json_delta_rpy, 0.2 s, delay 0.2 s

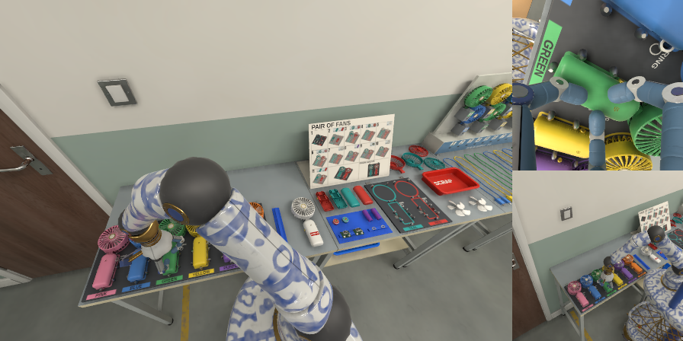R 337 378 34, 1 -1 -100, 100 0 1, 25, tips 0 -20 129, 18 10 130, -18 10 130. Base. Camera 18 134 730, 68 -14 -72, -20 -98 0

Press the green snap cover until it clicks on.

{"arm": {"position": {"x": 0.6, "y": 0.1, "z": 21.0}, "grip": 0.70, "thumb": {"thumb_x": 0.0, "thumb_y": -10.9, "thumb_z": 1.2}, "index": {"index_x": 5.5, "index_y": 3.0, "index_z": 0.9}, "middle": {"middle_x": -9.6, "middle_y": 5.4, "middle_z": 2.9}}}
